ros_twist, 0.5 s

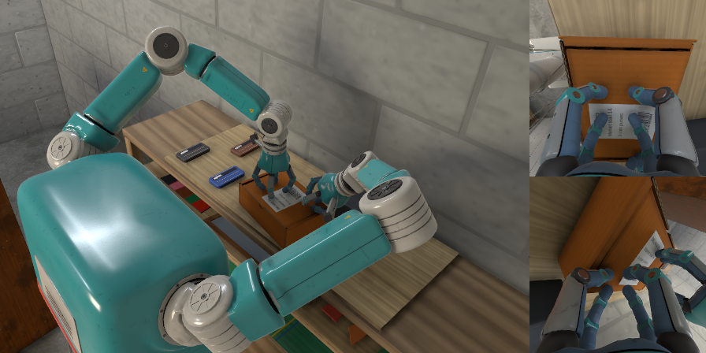R 495 -51 107, -8 64 -76, 25 75 61, 21, tips 0 -16 122, 18 0 123, 0 18 123, -18 0 123. L 462 59 99, 5 2 -100, 76 64 5, 42, tips 0 27 123, 27 0 123, 0 -29 123, -30 0 124. Base. Camera -191 -643 853, 53 60 -60, 76 -65 3

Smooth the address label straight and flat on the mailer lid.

right_twist: {linear: {x: 0.000, y: -0.002, z: -0.004}, angular: {x: 0.00, y: 0.00, z: 0.00}}
right_gripper: {position: 0.026}
right_thumb: {thumb_x: 0.000, thumb_y: -0.005, thumb_z: 0.001}
right_index: {index_x: 0.000, index_y: 0.000, index_z: 0.000}
right_middle: {middle_x: 0.000, middle_y: 0.000, middle_z: 0.000}
right_ring: {ring_x: 0.000, ring_y: 0.000, ring_z: 0.000}
left_twist: {linear: {x: 0.011, y: -0.029, z: 0.024}, angular: {x: -0.03, y: 0.01, z: -0.02}}
left_gripper: {position: 0.044}
left_thumb: {thumb_x: 0.000, thumb_y: 0.000, thumb_z: 0.000}
left_index: {index_x: 0.000, index_y: 0.000, index_z: 0.000}
left_middle: {middle_x: 0.000, middle_y: 0.005, middle_z: -0.001}
left_ring: {ring_x: 0.004, ring_y: 0.000, ring_z: 0.000}
cmd_vel: {linear: {x: 0.000, y: 0.000}, angular: {z: 0.000}}
